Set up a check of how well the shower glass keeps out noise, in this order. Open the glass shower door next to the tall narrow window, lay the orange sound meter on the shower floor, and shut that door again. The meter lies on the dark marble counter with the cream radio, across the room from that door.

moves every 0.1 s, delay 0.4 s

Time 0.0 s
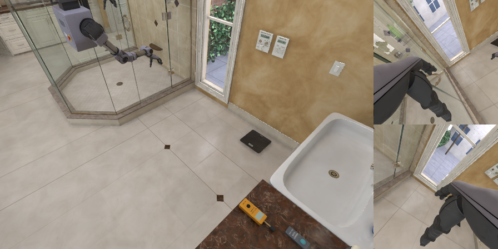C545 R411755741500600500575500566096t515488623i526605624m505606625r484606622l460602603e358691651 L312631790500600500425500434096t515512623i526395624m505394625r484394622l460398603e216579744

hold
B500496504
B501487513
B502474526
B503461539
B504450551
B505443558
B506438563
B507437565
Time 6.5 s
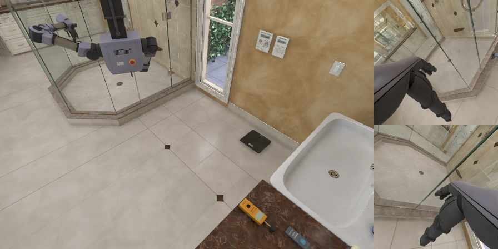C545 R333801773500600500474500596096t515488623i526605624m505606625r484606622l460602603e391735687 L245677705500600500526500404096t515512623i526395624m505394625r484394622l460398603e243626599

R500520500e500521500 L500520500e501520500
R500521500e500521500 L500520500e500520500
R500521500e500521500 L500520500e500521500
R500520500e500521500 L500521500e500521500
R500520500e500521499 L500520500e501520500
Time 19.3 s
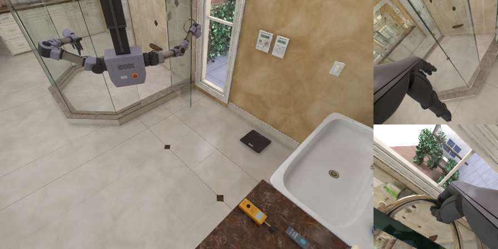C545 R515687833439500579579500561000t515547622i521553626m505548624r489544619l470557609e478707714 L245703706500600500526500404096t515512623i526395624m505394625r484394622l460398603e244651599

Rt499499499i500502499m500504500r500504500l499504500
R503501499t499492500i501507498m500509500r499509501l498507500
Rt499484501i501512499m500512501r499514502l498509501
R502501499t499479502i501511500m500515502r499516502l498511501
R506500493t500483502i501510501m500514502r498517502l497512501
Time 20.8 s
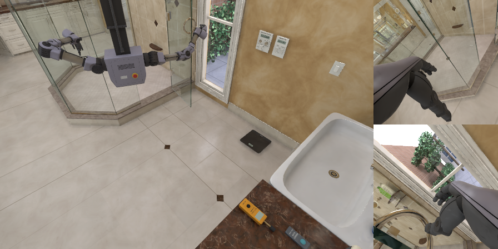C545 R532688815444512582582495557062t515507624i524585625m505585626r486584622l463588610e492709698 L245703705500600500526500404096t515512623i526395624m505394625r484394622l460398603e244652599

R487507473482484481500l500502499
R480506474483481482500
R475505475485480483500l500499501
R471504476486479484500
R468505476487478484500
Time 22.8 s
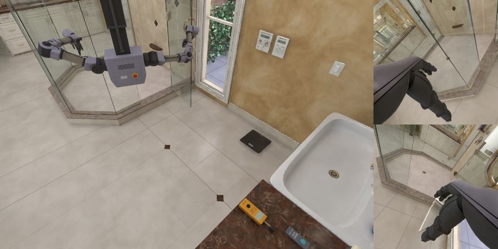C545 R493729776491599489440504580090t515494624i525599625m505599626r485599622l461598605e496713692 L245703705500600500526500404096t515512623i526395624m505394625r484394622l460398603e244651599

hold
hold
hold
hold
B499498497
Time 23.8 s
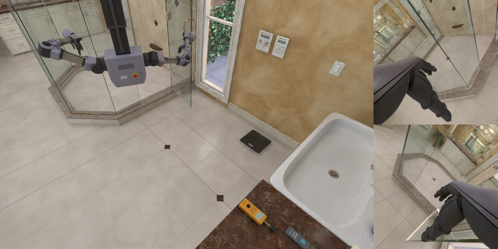C545 R486744781500600500420500559090t515494624i525599625m505599626r485599622l461598605e492721694 L246703706500600500526500403096t515512623i526395624m505394625r484394622l460398603e245651599

B491476462
B490473457
B489469451
B488465446
B486463442
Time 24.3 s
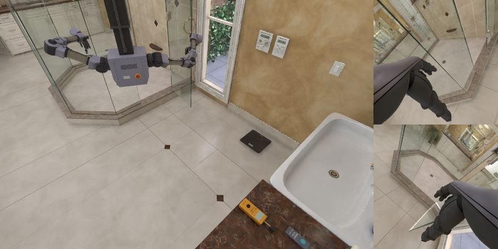C545 R507744770500600500425500566090t515494624i525599625m505599626r485599622l461598605e506721683 L262703716500600500518500402096t515512623i526395624m505394625r484394622l460398603e251651610

B485461438
B484459434
B483456431
B482453426
B481452423
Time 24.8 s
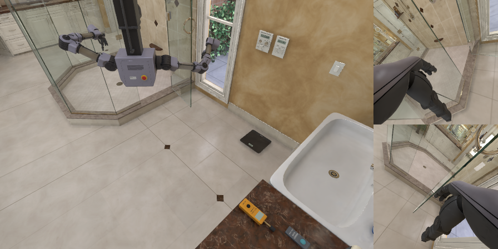C545 R551744740500600500439500579090t515494624i525599625m505599626r485599622l461598605e533721654 L299703733500600500499500400096t515512623i526395624m505394625r484394622l460398603e270651630

B480451421
B479448417
B479448417
B479446415
B479446415
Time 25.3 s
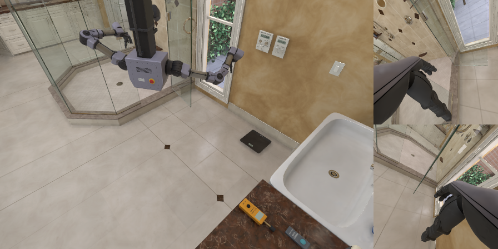C545 R601744685500600500462500592090t515494624i525599625m505599626r485599622l461598605e561721607 L357704744500600500473500404096t515512623i526395624m505394625r484394622l460398603e301651653

B478446414
B478446413
B478447415
B478446414
B479447415
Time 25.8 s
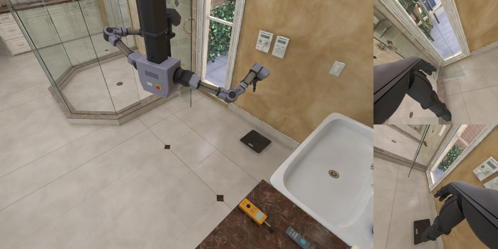C545 R639744605500600500492500600090t515494624i525599625m505599626r485599622l461598605e577721543 L425703738500600500444500417096t515512623i526395624m505394625r484394622l460398603e344651668

B479448418
B480449419
B480451422
B481453425
B483456430
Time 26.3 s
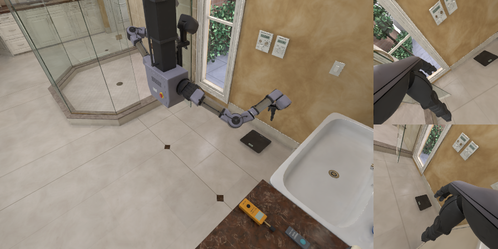C545 R650744515500600500524500597090t515494624i525599625m505599626r485599622l461598605e572721477 L489704709500600500421500439096t515512623i526395624m505394625r484394622l460398603e390651669

B484457432
B485459435
B486462441
B487465445
B488469450
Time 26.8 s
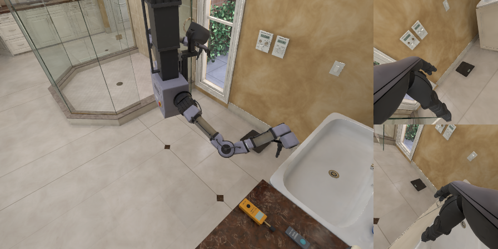C545 R635744436500600500551500586090t515494624i525599625m505599626r485599622l461598605e550721421 L536704667500600500407500464096t515512623i526395624m505394625r484394622l460398603e430651658

B490472455
B491475460
B493478467
B494482472
B495486477
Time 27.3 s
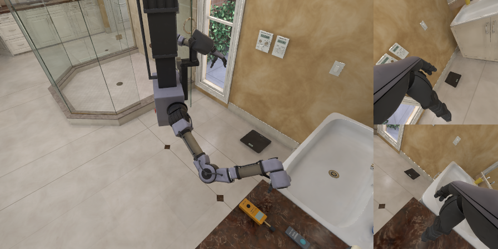C545 R609744380500600500569500573090t515494624i525599625m505599626r485599622l461598605e522721384 L563704627500600500401500486096t515512623i526395624m505394625r484394622l460398603e458651641

B496489483
B498493490
hold
hold
hold
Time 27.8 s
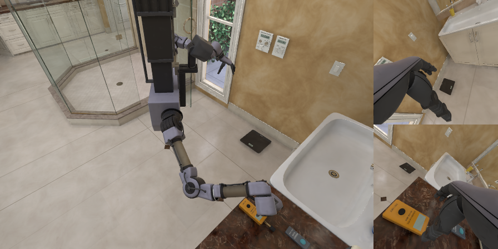C545 R591744353500600500576500564090t515494624i525599625m505599626r485599622l461598605e504721367 L574704604500600500400500497096t515512623i526395624m505394625r484394622l460398603e471651630

hold
hold
hold
hold
R496509512500498500500t500503500i500497500m500498500r500497500
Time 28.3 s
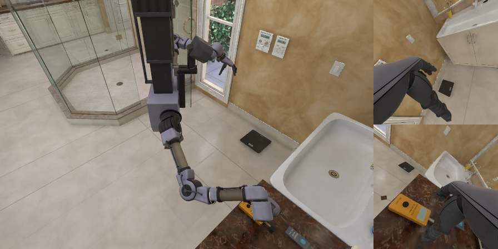C545 R587744348500600500578500563090t515494624i525599625m505599626r485599622l461598605e501721365 L576703600500600500400500500096t515512623i526395624m505394625r484394622l460398603e473651628

R493519524500496500500t500505500i500495500m500496500r500495500l500498501
R491530525500495500500t500505500m500496500l501495502
R494536519500495500500t500505500i500496500m500496500r500496500l501494503
R497535510t500504501m500499500l501498501
R500530504t501517501i499491501m500495500l500498501
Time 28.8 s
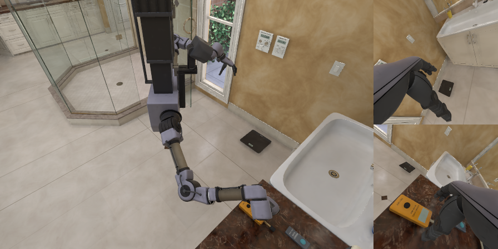C545 R586745350500600500577500563089t515494624i525599626m505599626r485599622l461598605e499722364 L576703599500600500400500500096t515512623i526395624m505394625r484394622l460398603e473651628

R500523501t500501500i500499500m500498500
R500518500500499500500t500509500i500496500m500497500
R500515500t500492499i500504499m500501500
R500512500
R500507500t500493499
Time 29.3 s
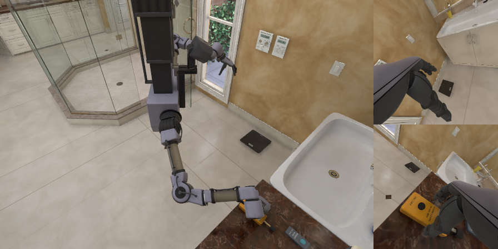C545 R584762358500600500573500568074t515504625i525591626m505594626r485593622l462593608e492726363 L576703599500600500400500500096t515512623i526395624m505394625r484394622l460398603e473651628

hold
hold
hold
Rt500504500i500495500m500497500r500497500l501497501
Rt500506500i499494500m500495500r500495500l501496501
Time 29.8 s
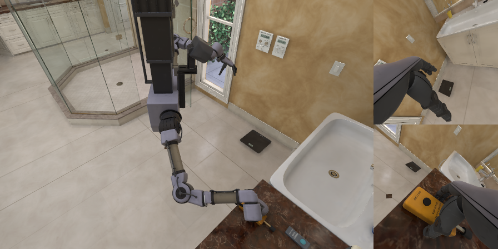C545 R584770358500600500573500569075t515502624i525592625m505593626r485593622l463592608e492729365 L576703599500600500400500500096t515512623i526395624m505394625r484394622l460398603e473651628

Ri499494500l501496501
Rt500505500i499494500m500495500r500495500l501496500
Rt500505500i499494500m500495500r500495500l501495500
Rt500505500i499494500m500495500r500495500l501495500
Rt500505500i499495500m500495500r500495500l501495500
Rt500499500i500500501m500495500r500495500l501495500
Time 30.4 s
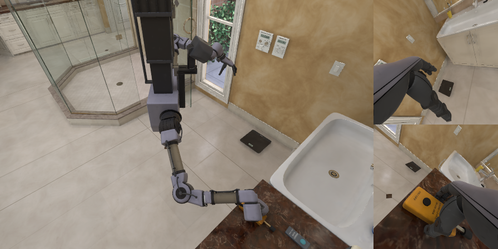C545 R584770358500600500573500569065t515507624i524586625m505588626r486588622l464587609e492729365 L576703599500600500400500500096t515512623i526395624m505394625r484394622l460398603e473651628

Rm500495500r500495500l501495500
Rt500502500i500499500m500500499r501494500l500499500
Rt500520499i499491499m500497499l500499500
Rt502536493i499482497m500494498l500499500
Rt503545488i498478496m500488498r500493499l500497500
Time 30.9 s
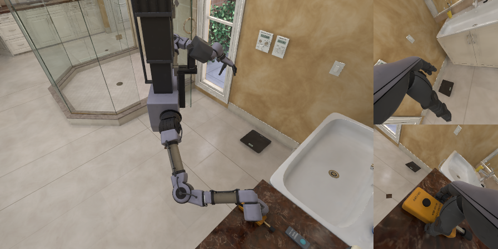C545 R584770358500600500573500569058t515508624i524582626m505581626r486581622l465580609e492729365 L576703599500600500400500500096t515512623i526395624m505394625r484394622l460398603e473651628

Ri498477495m500488497
R500496500t503543487i498475494m500486497l500496500
R500488500
R500478500i498476495
R501468500t503544487
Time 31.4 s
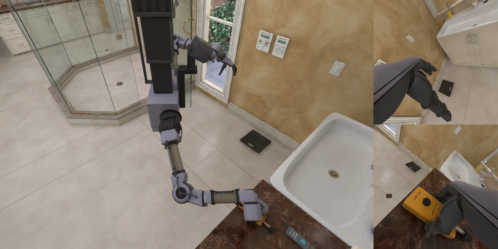C545 R584770358500600500573500569054t516512624i524581626m505580625r486579622l465578609e492729365 L576703599500600500400500500096t515512623i526395624m505394625r484394622l460398603e473651628

R500459502501500499500
R498452505
R496446507
R493443509
R492454509
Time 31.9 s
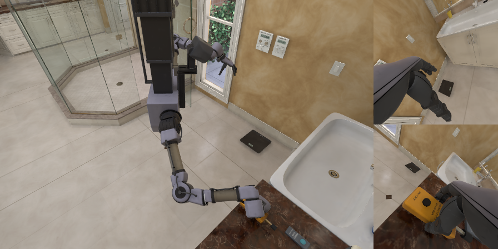C545 R584761358500600500573500568054t516511624i523580625m505579625r486579622l466578609e492725363 L576703599500600500400500500096t515512623i526395624m505394625r484394622l460398603e473651628

R493474507500500501500
R497501504
R502527499
R503535496
R500526497
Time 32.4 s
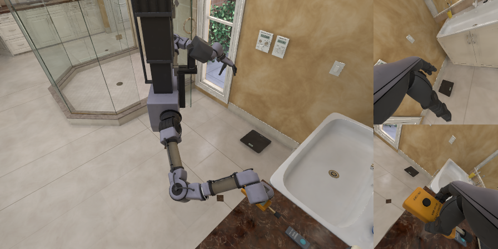C545 R581733363501600500573499569054t516511624i523580625m505579625r486579622l466578609e490712359 L576703599500600500400500500096t515512623i526395624m505394625r484394622l460398603e473651628

R498511498
hold
hold
hold
hold
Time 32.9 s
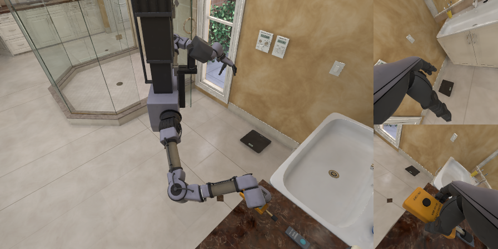C545 R581744362500600501573500569054t516511624i523580625m505579625r486579622l466578609e488713358 L576703600500600500400500500096t515512623i526395624m505394625r484394622l460398603e473651628

B500501502
B501505507
B502511514
B503518521
B504524528
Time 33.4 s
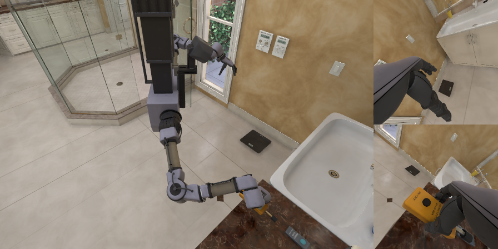C545 R580745362500600500573500569054t516511624i523580625m505579625r486579622l466578609e487712358 L576703599500600500400500500096t515512623i526395624m505394625r484394622l460398603e473651628

B504529535
B505534542
B506540549
Rm500488497l500496500 B506545554
Rl500496500 B506548559
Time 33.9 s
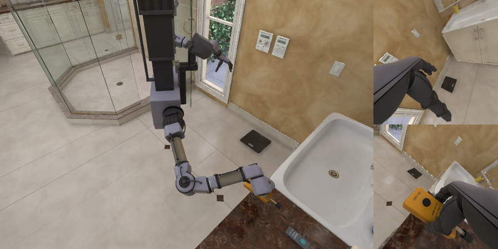C545 R591745380500600500568500574054t516511624i523580625m505579625r486579622l466578609e496712367 L569703616500600500400500492096t515512623i526395624m505394625r484394622l460398603e466652636

Rt502544487l499496500 B506553566
Rl499496500 B507557570
Rl499496500 B507560573
Rl499496500 B507563577
Rl499496500 B507565579
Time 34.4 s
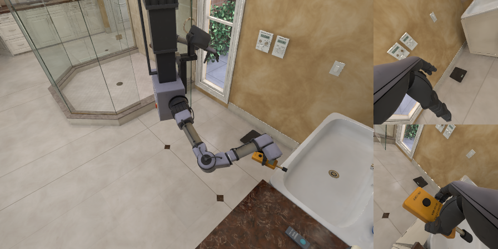C545 R612745424500600500554500584054t516511624i523580625m505579625r486579622l466577609e522713398 L549704653500600500403500475096t515512623i526395624m505394625r484394622l460398603e442652656

Rl499496500 B507567582
Rr501493499l499496500 B507569584
Rl499496500 B507569584
Rl499496500 B507568584
Rl499496500 B507569585
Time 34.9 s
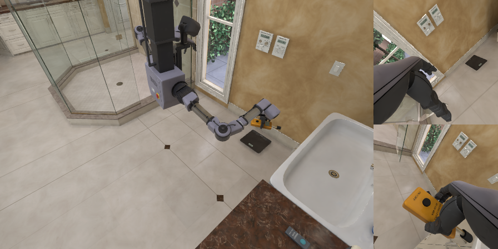C545 R627745501499600500528500596054t516511624i523580625m505579625r486579622l466577609e548713451 L504703704500600500414500449096t515512623i526395624m505394625r484394622l460398603e400652677

Rl499496500 B507567582
Rl499496500 B507567582
Rl499496501 B507565579
Rl499496501 B507563577
Rl499496500 B507560574
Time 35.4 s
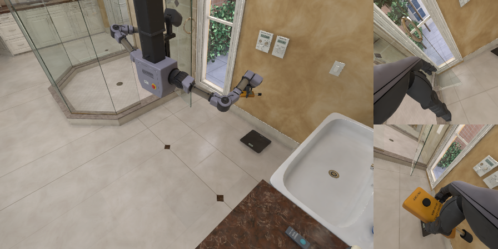C545 R616745598499600500494500600054t516511624i523580625m505579625r486579622l466577609e559713517 L430703746500600500436500423096t515512623i526395624m505394625r484394622l460398603e348652686

Rl499498500 B507556568
Rl498498500 B507552563
Rl499497500 B506547558
Rl499497500 B505543554
Rl499497500 B505538548
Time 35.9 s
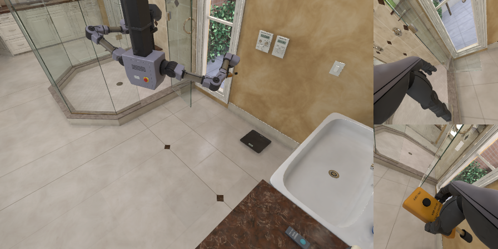C545 R581745672499600500465500594054t516511624i523580625m505579625r486579622l466577609e550713579 L361703761500600500461500408096t515512623i526395624m505394625r484394622l460398603e299652679

Rl499497500 B505534542
Rl499496500 B505527533
Rl499496500 B504522526
Rl499496500 B503516520
Rl499496500 B501511513
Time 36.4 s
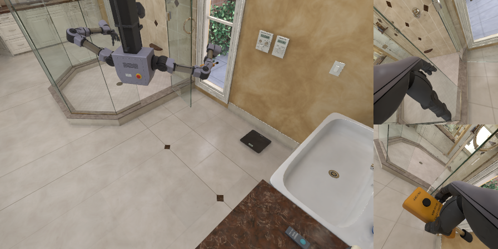C545 R545745716500600500447500585054t515511624i523580625m505579625r486579622l466578609e532713621 L311703759500600500481500402096t515512623i526395624m505394625r484394622l460398603e266652665

Rl499496500 B500504506
Rl499496500
Rl498496500
Rl498496500
Rl498496500
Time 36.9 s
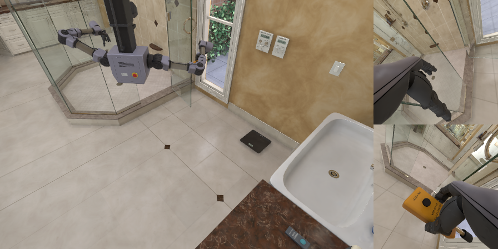C545 R529745731500600500441500581054t515511624i523580625m505579625r486579622l466577609e522713638 L293703755500600500488500401096t515512623i526395624m505394625r484394622l460398603e252652657

Rl498496500
Rl498496500
Rl498496500
Rl498496501
Rl498496501
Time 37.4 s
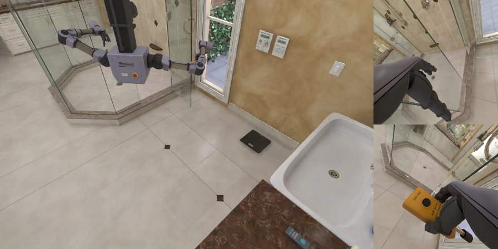C545 R529745731500600500441500580054t515511624i523580625m505579625r486579622l466577609e522712638 L293703755500600500489500401096t515512623i526395624m505394625r484394622l460398603e252651656

R500501501500501500500l498496500
R500512505500506500500t503544487l498497500
R500526509500513500500l498498500
R500541510500520500500l498496500
R502550509500524500500l498496500
R504556505500526499500l498497500
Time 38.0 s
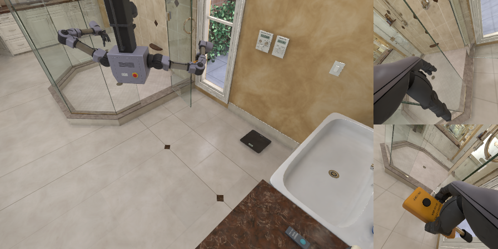C545 R529745732500600500441500581054t515511624i523580625m505579625r486579622l466577609e522713638 L293703755500600500489500401096t515512623i526395624m505394625r484394622l460398603e252651656

R505560500500528499500l498496500
R505560492501528499500l498496500
R505560485501528499500l498496500
R504559477501528500500l498496500
R502557472501527500500l498496500
